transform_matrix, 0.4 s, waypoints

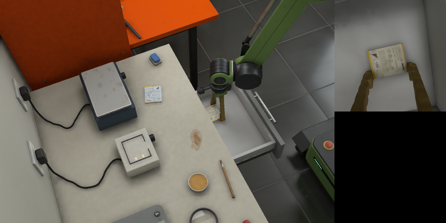R 703 -324 508, 0 1 -100, -1 -100 -1, 74. Camera 1168 536 1982, -15 -53 -83, -93 37 -7
matrix: 1.000 -0.011 0.003 0.703 -0.011 -1.000 0.007 -0.324 0.003 -0.007 -1.000 0.508; gripper: 0.074

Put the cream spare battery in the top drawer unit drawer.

matrix: 1.000 -0.011 0.003 0.703 -0.011 -1.000 0.006 -0.324 0.003 -0.006 -1.000 0.502; gripper: 0.066
